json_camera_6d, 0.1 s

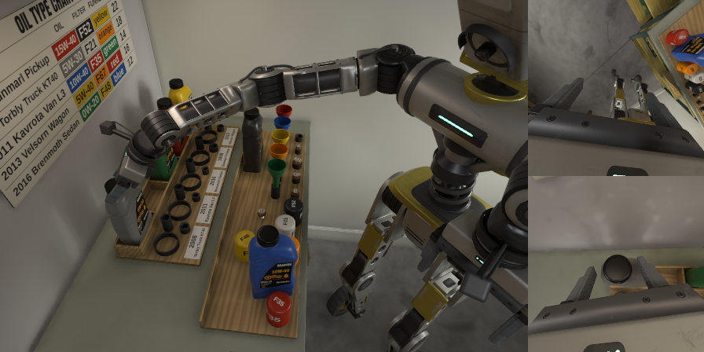R -351 23 814, -65 58 48, -9 -69 72, 74. L 276 169 485, 0 72 69, -50 -60 62, 110. Base. Camera 812, 0 -72 -69
{"right": {"position": [-0.351, 0.023, 0.814], "rotation": [-0.751, -0.426, -0.504, -0.088, -0.693, 0.716], "gripper": 0.074}, "left": {"position": [0.276, 0.169, 0.485], "rotation": [-0.865, 0.347, -0.364, -0.503, -0.600, 0.623], "gripper": 0.110}, "base": [0.000, 0.000, 0.000]}

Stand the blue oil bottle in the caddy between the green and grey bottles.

{"right": {"position": [-0.351, 0.020, 0.812], "rotation": [-0.752, -0.425, -0.503, -0.087, -0.693, 0.715], "gripper": 0.074}, "left": {"position": [0.277, 0.169, 0.485], "rotation": [-0.864, 0.347, -0.364, -0.503, -0.600, 0.623], "gripper": 0.110}, "base": [0.000, 0.000, 0.000]}
